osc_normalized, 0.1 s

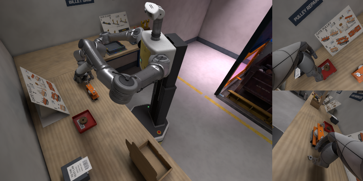R 595 -142 69, 0 0 -100, -3 100 0, 30, tips 15 28 134, 25 74 135, 7 74 135, -11 43 71. L 570 158 318, 0 0 -100, -96 -27 0, 22, tips 15 -24 122, 17 -78 124, 7 -47 80, -11 -44 71. Base. Camera 461 879 938, -22 -66 -72, -96 27 4

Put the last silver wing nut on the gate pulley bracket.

[-0.003, -0.003, -0.009, 0.000, 0.000, 0.000, 0.36, 0.000, 0.000, 0.000, 0.000, 0.000, 0.000, 0.000, 0.000, 0.000, 0.000, 0.000, 0.000, 0.000, 0.002, 0.000, 0.000, 0.000, 0.000, 0.57, 0.000, 0.000, 0.000, 0.000, 0.000, 0.000, 0.000, 0.000, 0.000, 0.000, 0.000, 0.000, 0.000, 0.000, 0.000]
